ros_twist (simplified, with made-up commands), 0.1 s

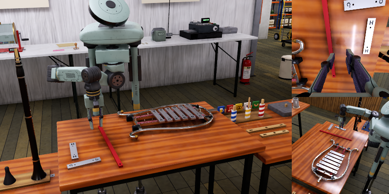R 677 -79 108, -1 0 -100, 22 -98 -1, 33. Base. Camera 1964 75 719, -93 6 -35, 8 100 -2

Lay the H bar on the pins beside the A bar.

twist: {linear: {x: 0.132, y: -0.201, z: -0.018}, angular: {x: 0.00, y: 0.00, z: 0.00}}
gripper: {position: 0.032}
cmd_vel: {linear: {x: 0.000, y: 0.000}, angular: {z: 0.00}}
